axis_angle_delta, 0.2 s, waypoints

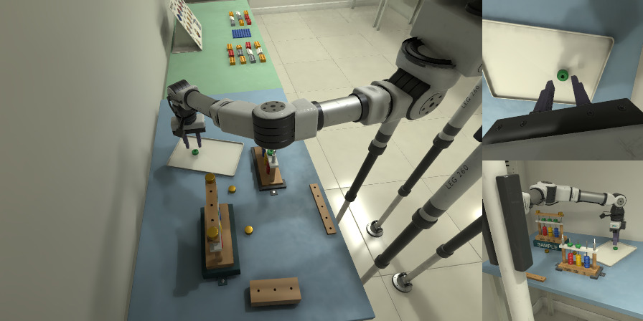R 825 -212 853, 0 -1 -100, 100 0 0, 34. Base. Camera 706 490 1521, -5 -66 -75, -99 12 -4

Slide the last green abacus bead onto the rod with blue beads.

position: 0.0 0.0 -3.2; rotation: 0.74 0.17 -0.65 0.1
base: 0.0 0.0 0.0
